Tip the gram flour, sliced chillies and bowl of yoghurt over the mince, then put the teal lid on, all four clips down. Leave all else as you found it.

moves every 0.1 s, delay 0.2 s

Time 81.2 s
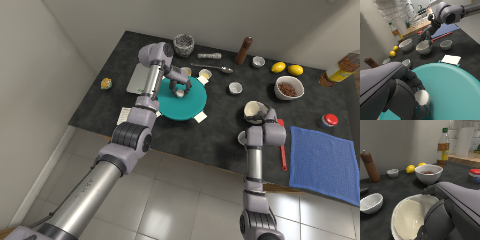C566 R594677337471579553587500549096t515489623i527618618m505614623r484606622l461598605e561652222 L500657355502599483401499486029t516476624i522433625m505431625r488457556l472460550e464612283 E507566

hold
hold
Ri498474508r501493502
R499505501t499516503i499486506m500487503r501496501 Lt501484496i500508498m500507498
R499504501t500501501i500499501m500499501r500499500 Lt500499500i500501500m500501500
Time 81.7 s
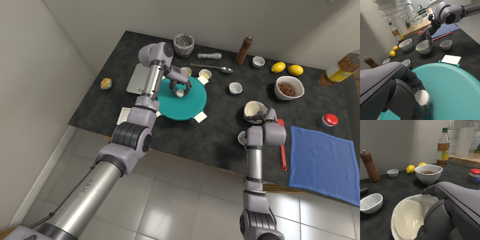C566 R594677337471579553587500549096t515489623i527618618m505614623r484606622l461598605e561652222 L500657355502599484401500486029t516476624i522433625m505431625r488457556l472460550e464612283 E507566

Rt500501500i500501500m500501500r500501500 Lt500501500i500499500m500499500
Rt500502500i500501499m500501499r500501499l500501500
Rt500503501i500501499r500502499l500501499 Lt500500499i500499500m500499500
Rt500500501m500500499r500502499l500502499 Li500499500m500499500
R499502500t500498500i500503497m500504497r500505498l499505498 L499498500t500504500i500496500m500496500
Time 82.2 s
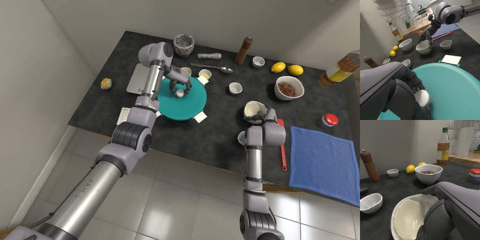C566 R594677337471580553587500549096t515486622i528620617m505616622r484607621l461598605e561652222 L500657355502599484401499486033t516478624i522431625m505430625r488457556l472460550e464612283 E507566

Rt500495498i500502497m500506495r499507496l498508495 L499494500t499508501i501491500m500492500r500502504l500502504
R499502500t500491495i501506492m500507493r499510494l498510493 L500490500r500503506l501503505
R500499500t500488493i501507491m500506493r499509493l497512491 L501485500t500503500m500496500r500502507l501502507
R500492500t500490494i501508491m500507493r499509493l498510493 L501484500i500499500r500500506
R500485500t500492493i501508493m500508492r499510492l498509492 L500486500l500500503
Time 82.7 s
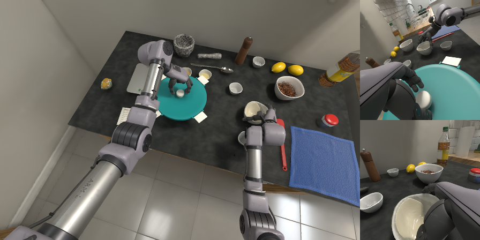C566 R593677337470580553587500549096t515476618i528623613m505623616r483617616l459607599e561652222 L500654355502599484401499486049t515486625i523422625m505422626r489460560l473462555e465612283 E507566

R500477500t500492493m500507493r499508494l498508492 L500492500l500500502
R500467500t500497495m500504496r499506495l499506493 Lr500500501
R500462500t500499498i500499500m500501500r500502498
R500462501i500498502m500498502r500499500 L500500500
R500467500m500497503r500499501
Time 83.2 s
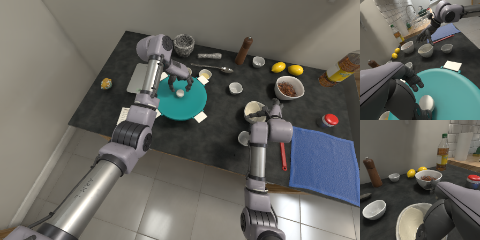C566 R593666337471580553587500549096t515465609i529633604m505632606r481629606l456621587e562651224 L500649355502599484401499486048t515485624i523422625m505421626r489460565l473463559e465611284 E507566

R500476500i500498503l500500501
R500487500i500497503
Rl500501500
hold
hold
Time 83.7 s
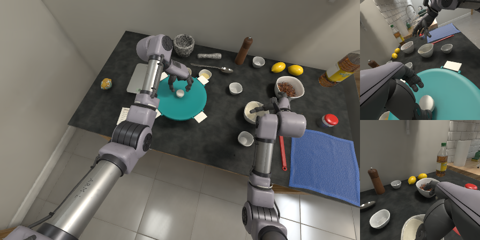C566 R593653337471580553587500549096t515465609i529629608m505629609r482629606l456621587e564649228 L500649355502599484401499486048t515485624i523422625m505421626r489460566l473463559e465611284 E507566

Rl500501499
hold
R499501500 L499500500
hold
hold
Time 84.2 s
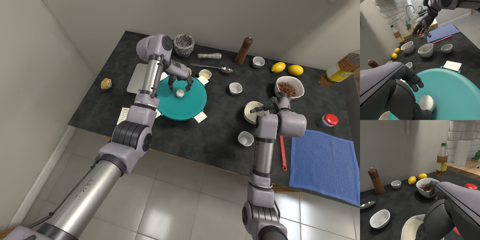C566 R593653337471580553587500549096t515465609i529628609m505629609r482629606l456622586e564649228 L500649355502599484401499486048t515485624i523422625m505421626r489460566l473463559e465611284 E507566

hold
hold
Rt500501502i500497503m500499501r500499500
Rt500507506i499492508m500494505r502481507l501496504
Rt500515511i498485512m500487510r506438502l508466519
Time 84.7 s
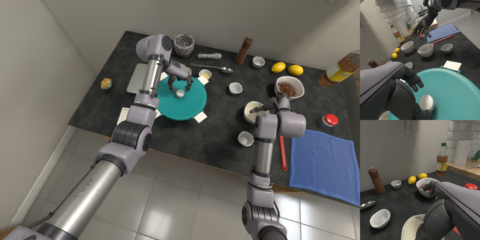C566 R593653337471580553587500549096t515465609i529628609m505629609r482629606l456622586e563649228 L499649355502599484401499486048t515485624i523422625m505421626r489460566l473463559e465611284 E507566

Rt500519511i498484511m500484512r507419474l515429507
Ri498485508m500486509r505439455l515425471
Rt500509504m500489506l509455457
Rl502487470
Rr500499494l500499491
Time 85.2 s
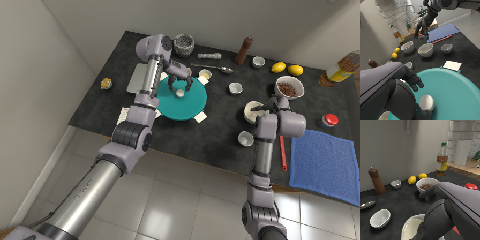C566 R593653337470580553587500549096t515485622i526608623m505611623r489542578l473541580e563649228 L499649355502599484401499486048t515485624i523422625m505421626r489460566l473463559e465611284 E507566

R499500499t500502500i499495501m500497500r500500496l500500495 Lt500499500i500502500m500502500
R495500496501498499500t500505501i499492501m500494500r500500497 L499497500498498498500t500495500i500505500m500505500
R489500491502496499500i499493501 L497493500497495497500i500505500m500506500
R478501483505492498500t500506501i499494500m500494500 L491490501494490495500t500495500i499505500m500506500
R468501475507487497500t500507500i500495500m500494500 L487489501491486492500t500496500i499505500m500506500
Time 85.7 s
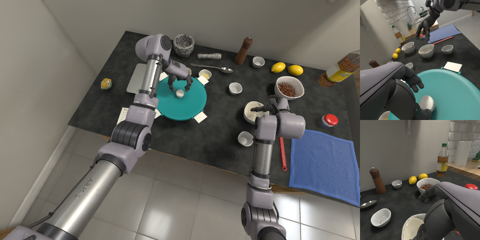C566 R592653336470580553586499550095t515491624i525599625m505603625r489540566l473537560e563650228 L499648355504598482401501484042t515482624i523425625m505425626r489460566l473463559e464611284 E507566

R459502468510481496500t500506500i500495500m500494500 L482491500488481489500t500496500i499505500m500506500
R455502466512478496500t500506500i500495500m500494500 L479496500487478487500t500496500i499506500m500506500
R455502465513476495500t500507500i500495500m500494500 L478504500486477486500t500496500i499506500m500506500
R456501466513475495500t500507500i500495500m500495500 L478511500486478487500t500496500i499506500m500506500
R457500467513474495500t500506500i500495500m500495500 L480516500487479488500t499496500i499506500m500506500
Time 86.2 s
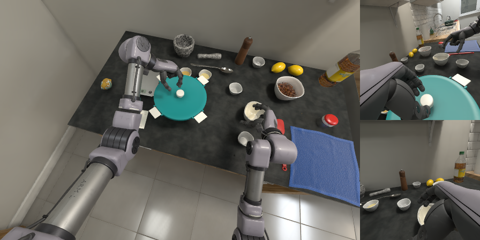C566 R572653322460573555568484572077t515500624i524591625m505593625r489540566l473537559e554655208 L492644355528591469412511453027t515476624i522433626m505434626r489460566l473463559e454617282 E507566

R456501466514474495500t500506500i500495500m500495500 L482519499489481489500t499495500i499506500m500506500
R455501466514474496500t500506500i500495500m500495500 L487518499492486492500t500495500i499506500m500506500
R453501465513475496500t500505500i500495500m500495500 L492514500495491495500t500495500i499506500m500506500
R457500468511478496500t500505500i500495500m500495500 L498507500498496497500t500495500i499507500m500506500
R460501471509481497500t500504500i500495500m500495500 L499502500499499499500t500495500m500505499
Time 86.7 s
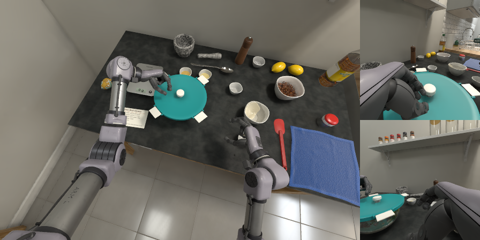C566 R549653304443566549528459587059t515510624i524583625m505585625r489540566l473537559e550654185 L484652354554577465434513426011t515469624i521443626m505444626r489460566l473463560e441629275 E507566

R471501479506486498500t499504500i500495500m500495500 Lt500495500i500504499
R481501487504491499500t499504500i500495500m500495500 L500500501t500495500
R491500494t500504500i500495500m500495500 Lt500495500
R497500498t500504500i500495500m500495500 Lt500494500
Rt500504500i500495500m500496500 Lt501493498i500504499m500503499
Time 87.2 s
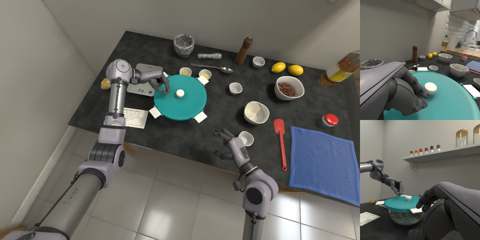C566 R533654292435563542504447585043t515517624i523574625m505577625r489540566l473537559e545652174 L484653354556575465435513425000t515461625i521449625m505449625r489460566l473463560e440630274 E507566

Rt500504500i500495500m500496500 Lt502482493i499510496m500508496r500500498l500500498
Rt500504500i500495500m500496500 Lt501488495i499507497m500506497r500500497l500500497
Rt500504500i500495500m500496500 Lt501497499i500503499m500501500r500500497
Rt500504500i500495500m500496500 Lr500500497l500500498 B505503500
Rt500504500i500495500m500496500 Lt501498499i500502499r500500497l500500498 B517508500
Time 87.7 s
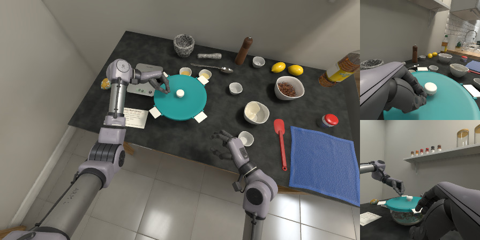C566 R532654292434563542504448585032t515522624i522567625m505571625r489540566l473537559e545652174 L484653354556575465435513425000t515458624i521449625m505452624r489460563l473463557e440630274 E507566

Rt500504500i500495500m500496500 Lr500499498l500499498 B532515500
Rt500504500i499495500m500496500 B543520499
Rt500504500i499495500m500496500 B550523499
Rt500504500i499494500m500496500 B549523499
Rt500504500i499494500m500496500 B543520500
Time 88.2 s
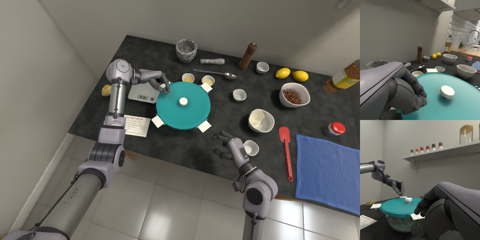C566 R536650297435563543505447585019t515528624i522559626m505564625r489540566l473537559e549649176 L487650360556575465435513425000t515459624i521449625m505451625r488459560l473462555e444627276 E507566

Rt500504500i499494499m500496500 B529514500
Rt500504500m500496500 Lt500496499i500503499 B515506500
R501501496t500504500i500498500m500495500
Rt500505500m500495500
Rt500505500i500499500m500495500
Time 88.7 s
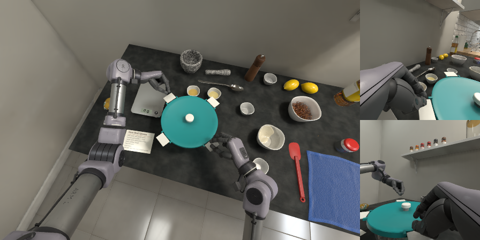C566 R534652292434563542504448585005t515534624i521551625m505558625r489540566l473537559e548651174 L486651354556575466436513425000t515459624i521449625m505451625r488459560l473462555e442629273 E507566

Rt500505500m500495500
Rt500505500
Rt500503499i500498499m500499499
Rt501513495i499493497m500495497r500500498l500500499
Rt501509496i500494498m500496498r500500497l500500497
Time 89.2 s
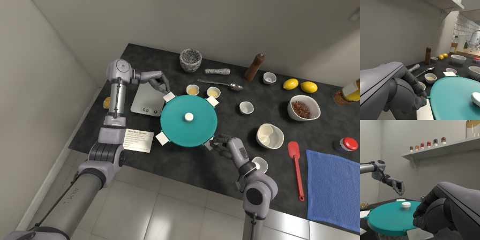C566 R536652290434563542504448585000t515540625i521552626m505551625r489540566l473537559e549651172 L487652352556575466436513425000t515459624i521449625m505451625r488459560l473462555e444629271 E507566

Rt501504499i500497499m500499500r500500497
Rr500500497l500500498
R501501500r500500497l500501498 L501501500
R502502499r500501498 L502503500
R503506498 L504506499
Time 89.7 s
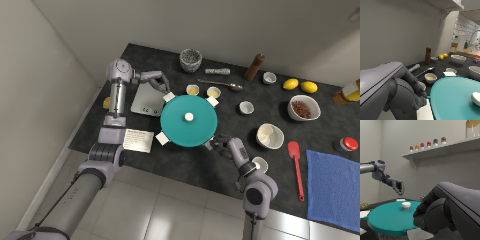C566 R536652290434563542504448585000t515541624i521551625m505550624r489540562l473537556e549651172 L487652352556575466436513425000t515459624i521449625m505451625r488459560l473462555e444629271 E507566

R504511498 L504512499
R503515498t500503499i500498500 L502516500
R502516498 L500516502
R501515498i500497499 L499514503
R501515500t501506498i500494498m500498499 L498514503
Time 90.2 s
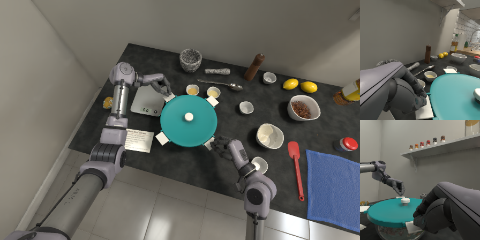C566 R537658289434563542504448585000t515541624i521552626m505550625r488541561l473538555e554650169 L488658352556575465436513425000t515459624i521449625m505451625r488459560l473462555e445629271 E507566

R500513501t501508498m500497499r500500501l500500501 L499514501
R499512503t501509497i500495498 L500513500
R498511504t502510496i500494497m500497498 L501512498
R497511505t502510496m500496498 L503511496
R496509506t502512496i499493497m500495498l500500499 L504510494
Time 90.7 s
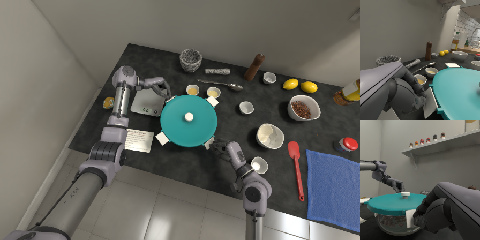C566 R537664289434563542504448585000t514542624i521551626m505549625r488541561l473538556e555650169 L488664353556575466436513425000t515459624i521449625m505451625r488459560l473462555e445628272 E507566

R495507507t502511496m500496498r500500498l500500498 L505507493
R495504508t501503499i500498499m500500501r500500497 L505505492
R494504508t501503498m500501500l500501498 L507504490
R493504508t501505498i500503501r500500499l500501500 L510505488
R491505509i500505502r500500501l500500501 L512506486
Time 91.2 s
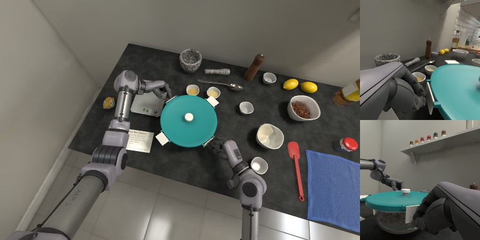C566 R536667292434563542504447585000t514538625i520546623m505546623r488541559l473538554e552651172 L489667351556576467436514424000t515459624i521449625m505451625r488459560l473462555e445630269 E507566

R490505509t501507498m500506503 L513507485
R490506509i501508503 L514507484498503499500
Rr500500501 L514507483
R490507507
Rt501510497
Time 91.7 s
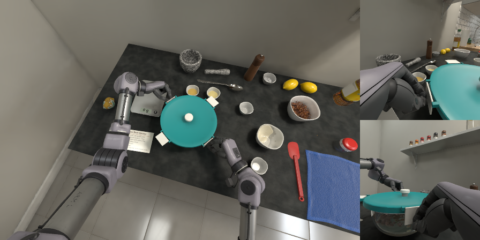C566 R535667294435563543504447585000t514533625i520540620m505539619r488541560l473539555e550651173 L489667350555577469437514423000t515459624i521449625m505451625r488459560l473462555e445632267 E507566

Ri501512505
hold
R491506505t500510498 L513507485
R493506503t500509498 L511507488
R497504498i501512505 L507506492
